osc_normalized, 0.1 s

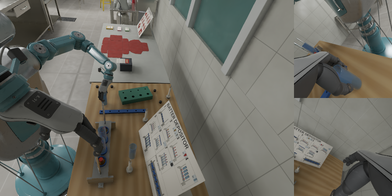R 553 -250 543, 0 0 -100, 100 0 0, 96, tips 15 -12 123, 21 106 124, 4 106 125. L 366 355 65, 0 0 -100, 8 100 0, 36, tips 15 -21 125, 24 -72 126, 6 -72 126. Base. Camera 707 -406 856, -4 73 -69, 98 16 11

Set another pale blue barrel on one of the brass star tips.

[0.000, 0.000, 0.000, 0.000, 0.000, 0.000, -1.00, 0.000, 0.000, 0.000, 0.000, 0.000, 0.000, 0.000, 0.000, 0.000, 0.000, 0.000, 0.003, 0.000, 0.000, 0.000, 0.57, 0.007, -0.001, 0.001, 0.000, 0.000, 0.000, 0.000, -0.009, -0.003, 0.000, 0.000, 0.000]
